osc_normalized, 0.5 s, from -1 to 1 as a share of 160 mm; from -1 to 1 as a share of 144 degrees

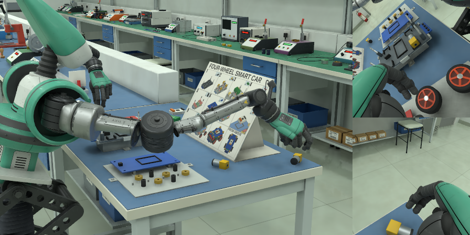R 797 -446 66, 41 26 -87, 55 -84 0, 46, tips 15 16 124, 24 78 125, 6 77 125, -10 40 66, -21 39 59. L 361 230 101, 1 -1 -100, 0 100 -1, 33, tips 15 -23 125, 23 -71 125, 7 -71 126, -10 -40 66, -21 -39 59. Base. Camera -237 -1626 583, 44 86 -27, 89 -46 -1

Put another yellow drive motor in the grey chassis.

[0.004, -0.005, -0.279, 0.000, -0.001, -0.003, 0.36, 0.001, 0.025, 0.000, 0.000, -0.044, 0.000, 0.000, -0.032, 0.000, 0.000, 0.000, 0.000, 0.000, 0.000, 0.000, 0.000, 0.000, 0.000, 0.000, 0.000, 0.000, 0.32, 0.000, 0.000, 0.000, 0.000, 0.000, 0.000, 0.000, 0.000, 0.000, 0.000, 0.000, 0.000, 0.000, 0.000, 0.000, 0.000, 0.000, 0.000]
